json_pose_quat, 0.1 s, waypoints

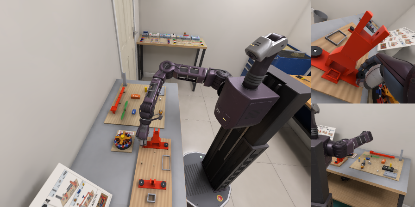R 518 -28 901, 0 0 -100, 41 91 0, 19, tips 12 22 104, 20 53 106, 5 55 105, -8 36 47, -18 35 43. Base. Camera 575 438 1614, -17 -73 -66, -98 19 4
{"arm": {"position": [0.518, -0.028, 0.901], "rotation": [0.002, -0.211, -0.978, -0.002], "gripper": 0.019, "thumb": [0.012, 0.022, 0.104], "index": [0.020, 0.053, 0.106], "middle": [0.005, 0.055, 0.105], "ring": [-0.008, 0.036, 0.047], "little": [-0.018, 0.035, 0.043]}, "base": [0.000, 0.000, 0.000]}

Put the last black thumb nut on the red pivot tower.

{"arm": {"position": [0.518, -0.028, 0.895], "gripper": 0.005, "thumb": [0.014, 0.035, 0.101], "index": [0.019, 0.046, 0.104], "middle": [0.005, 0.050, 0.104], "ring": [-0.008, 0.034, 0.049]}, "base": [0.000, -0.001, 0.001]}
